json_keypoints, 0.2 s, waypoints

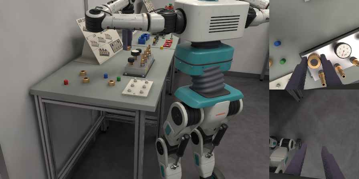R 299 -399 1028, 0 0 -100, -5 -100 0, 40. L 321 310 1006, 1 0 -100, 59 -81 0, 35. Base. Camera -928 835 1390, 82 -38 -43, -41 -91 2
{"right": {"points": [299.5, -399.2, 1147.6, 300.8, -369.6, 1027.6, 298.1, -429.0, 1027.6]}, "left": {"points": [320.7, 310.0, 1126.1, 337.7, 288.1, 1006.2, 305.2, 332.7, 1006.1]}, "base": [0.0, 0.0, 0.000]}

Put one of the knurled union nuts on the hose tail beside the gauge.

{"right": {"points": [299.5, -399.4, 1147.7, 301.0, -369.6, 1027.7, 298.2, -429.0, 1027.7]}, "left": {"points": [313.4, 258.0, 1136.7, 325.3, 239.9, 1016.9, 302.5, 274.7, 1016.6]}}
